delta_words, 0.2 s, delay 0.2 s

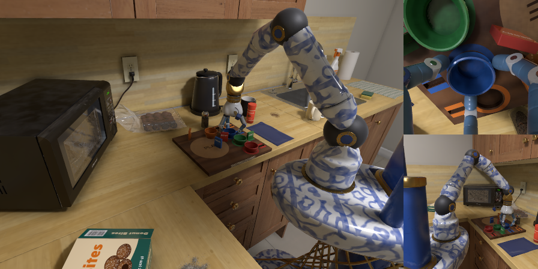R 150 507 934, 0 100 0, -93 0 37, 58, tips 0 -37 146, 33 19 146, -32 18 146. Base. Camera 543, 2 49 87, 100 -4 0

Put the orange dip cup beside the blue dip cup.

R left 12 up 36 near 3 ccw 2 open 9t500495500i504502500m495502500 B500500500
